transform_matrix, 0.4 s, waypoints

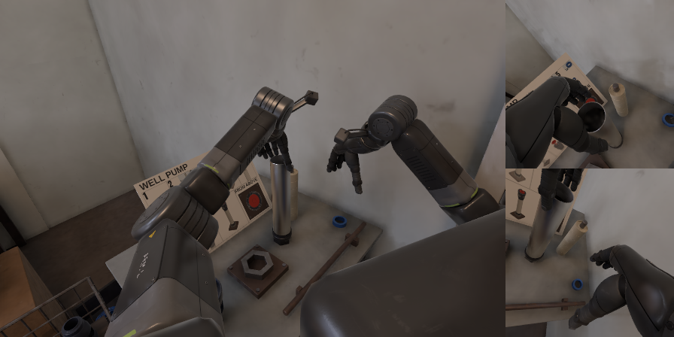R 502 -225 270, 0 0 -100, 100 0 0, 96, tips 15 -12 123, 21 106 124, 4 106 125, -13 107 122, -28 104 102. L 611 -93 307, 0 -26 -97, -100 -1 0, 80, tips 15 1 124, 21 -94 126, 4 -94 125, -12 -95 122, -27 -96 106. Base. Camera 4 177 665, 83 -25 -50, -33 -94 -7
right matrix: 0.000 1.000 -0.002 0.502 1.000 0.000 0.001 -0.225 0.001 -0.002 -1.000 0.270; gripper: 0.096; thumb: 0.015 -0.012 0.123; index: 0.021 0.106 0.124; middle: 0.004 0.106 0.125; ring: -0.013 0.107 0.122; little: -0.028 0.104 0.102
left matrix: 0.011 -1.000 0.002 0.611 -0.966 -0.011 -0.259 -0.093 0.259 0.001 -0.966 0.307; gripper: 0.080; thumb: 0.015 0.001 0.124; index: 0.021 -0.094 0.126; middle: 0.004 -0.094 0.125; ring: -0.012 -0.095 0.122; little: -0.027 -0.096 0.106
base: 0.000 0.000 0.000

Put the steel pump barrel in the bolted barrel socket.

right matrix: 0.000 1.000 -0.001 0.502 1.000 0.000 0.000 -0.225 0.000 -0.001 -1.000 0.270
left matrix: 0.012 -1.000 0.003 0.611 -0.966 -0.012 -0.259 -0.094 0.259 0.000 -0.966 0.284; middle: 0.004 -0.095 0.125; ring: -0.013 -0.095 0.122
